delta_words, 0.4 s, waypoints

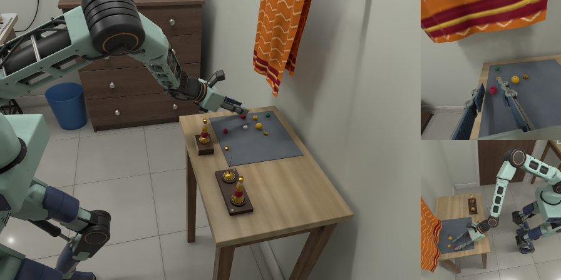R 128 596 876, 75 54 39, 47 -2 -88, 37. Base. Camera 653, 3 65 76, 100 -5 0

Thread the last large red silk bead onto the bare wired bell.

R right 12 down 28 away 5 B500500500
